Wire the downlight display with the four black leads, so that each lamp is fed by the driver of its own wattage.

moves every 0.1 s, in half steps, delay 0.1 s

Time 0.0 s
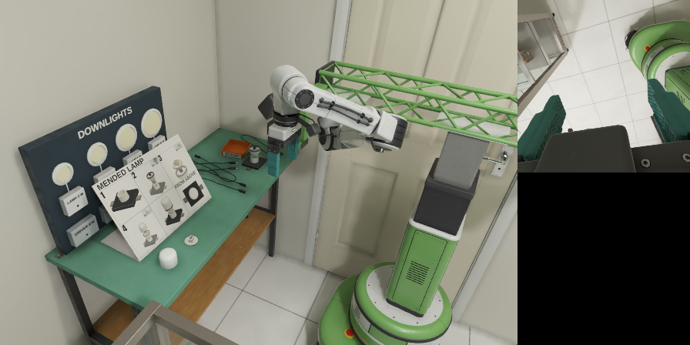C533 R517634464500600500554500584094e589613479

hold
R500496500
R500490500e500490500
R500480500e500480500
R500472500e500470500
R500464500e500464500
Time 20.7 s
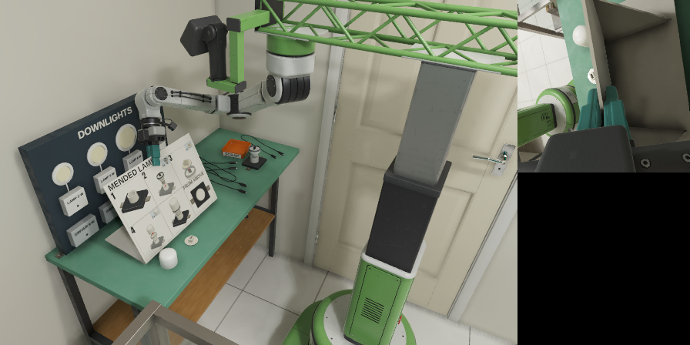C533 R410673524512582445421541545007e482643587

R504450495
R508442488
R513436477
R522428463499500498500
R527424450497500495500e478468504
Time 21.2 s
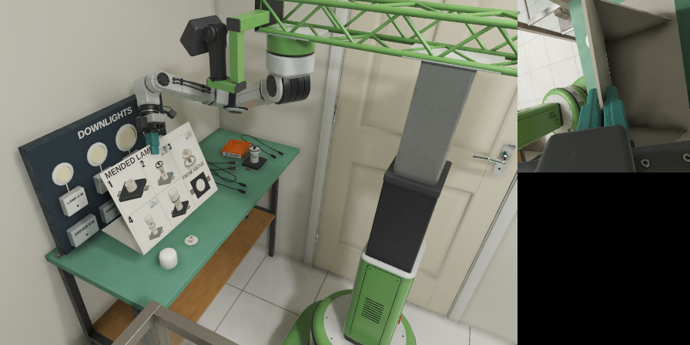C533 R412659521512583445421541545007e479638589

R529422438497502495500e471466500
R528422427495504494500e466466496
R528424421495506494500
R526426420495506494500
R523430415495506494500
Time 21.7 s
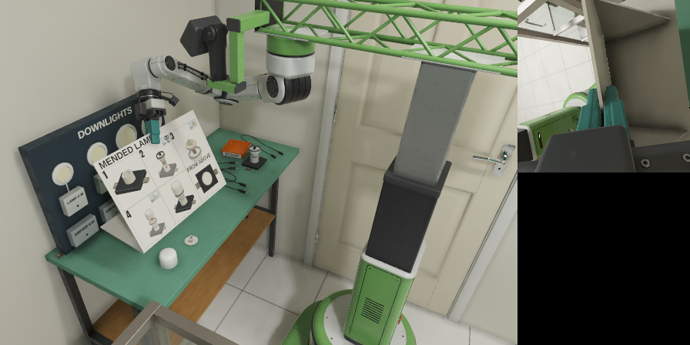C533 R419639503513581443425546547007e471629589

R522436411495504494500
R520444404495504496500
R519454401495506496500
R518466397497506497500e446472451
R515474394499506498500e444470444
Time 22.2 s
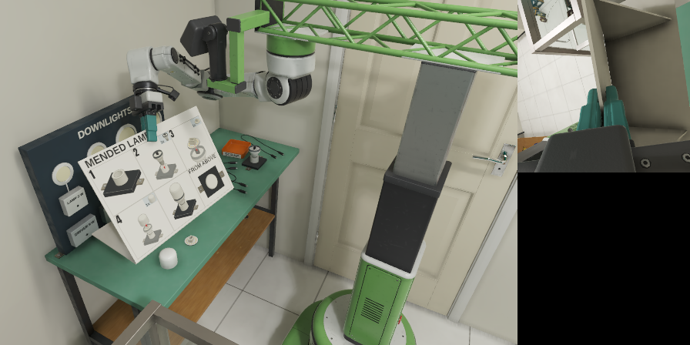C533 R424624478513578439429550550007e457620580

R514484391499506498500e445474438
R512492391498506499500
R511494393498506499500
R510498390500506500500
R508500390500506500500
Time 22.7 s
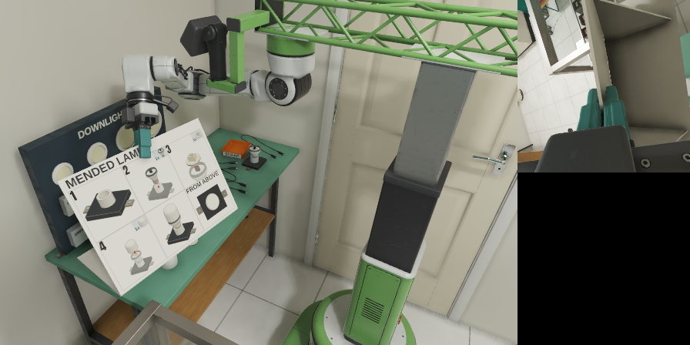C533 R427621449509578438433551554007e442613563

R508502390500506500500
R509502392499504498500
R507502392499506498500e474482407
R508502390498506499500
R508502390499506502500
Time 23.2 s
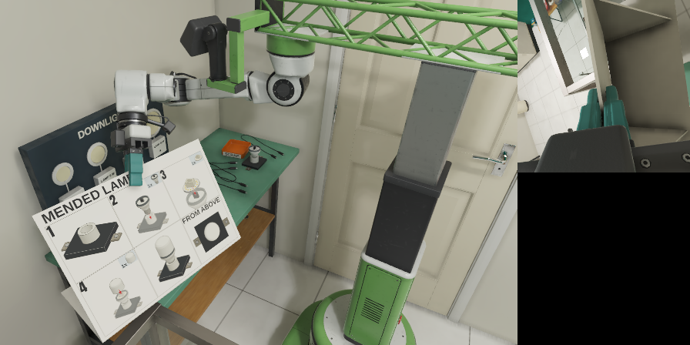C533 R429622420506578438436551557007e432609538

R507504392500506500500
R507504392500506500500
R507504392498506499500e502484401
R507504392498506499500e508482404
R507504398500506500500
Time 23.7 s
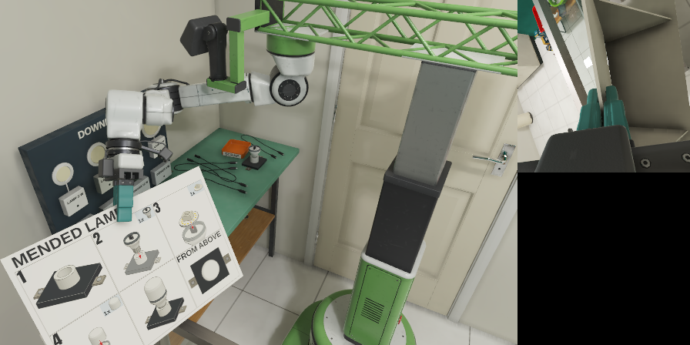C533 R431623390503578437439551561007e430605511

R509508407500506500500
R507510419
R506514431498504499500e522512433
R505522449e522530446
R504530466e518536466
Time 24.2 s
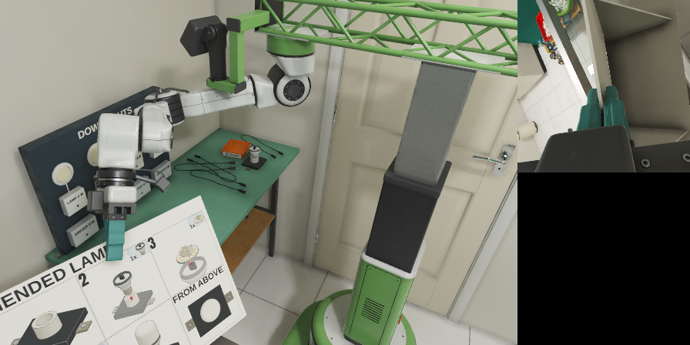C533 R433626368500578437442551563007e435604489

R499534481500500500500e511526483
R500530492e506520493
R501522498e502512501
R499514502
hold
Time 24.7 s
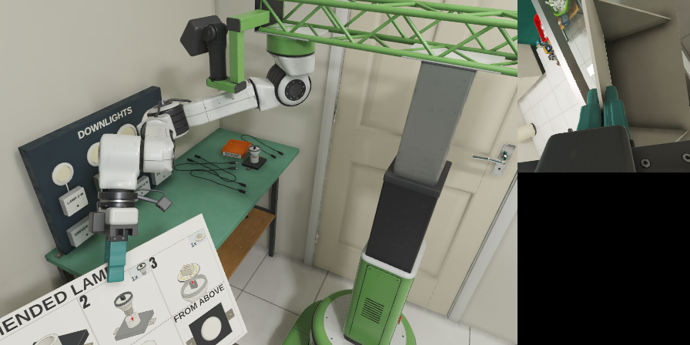C533 R434634364500578437442551563007e437610484

hold
hold
R500504500500500500521
hold
hold
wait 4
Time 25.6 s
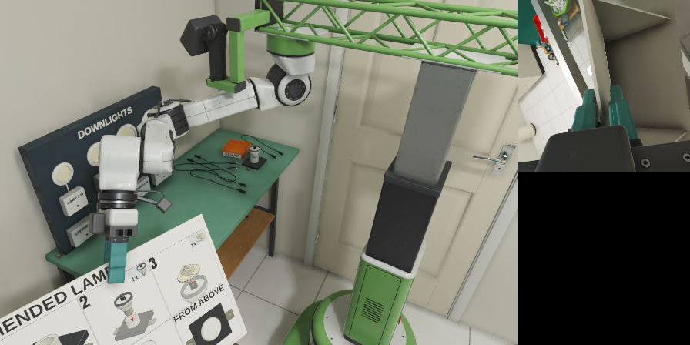C533 R434635364500578437442551563020e437611484

hold
R501494504
R501486511
R500474521
R500462529
